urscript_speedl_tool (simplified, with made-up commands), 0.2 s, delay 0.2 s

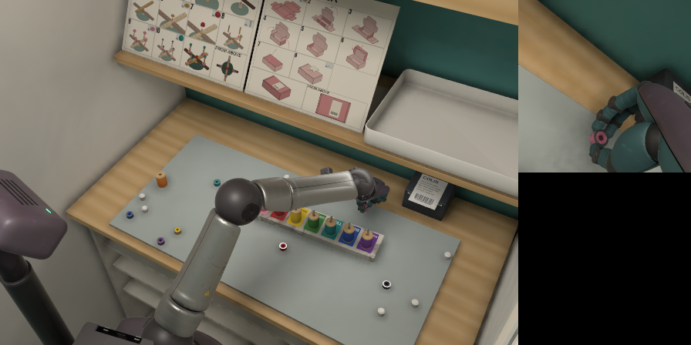R 246 1227 1031, 0 100 0, 53 0 85, 13, tips 15 32 123, 24 60 125, 6 60 124, -10 40 61, -21 39 55. Base. Camera 1277, -3 72 69, 100 4 0

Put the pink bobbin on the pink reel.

speedl(in_tool([0.199, -0.100, -0.094, -0.01, -0.01, -0.07]), a=5)
rq_move(254)
set_thumb([0.000, 0.000, 0.000])
set_index([0.000, 0.000, 0.000])
set_middle([0.000, 0.000, 0.000])
set_ring([0.000, 0.001, -0.008])
set_little([0.000, 0.005, -0.005])
set_base([0.000, 0.000, 0.00])
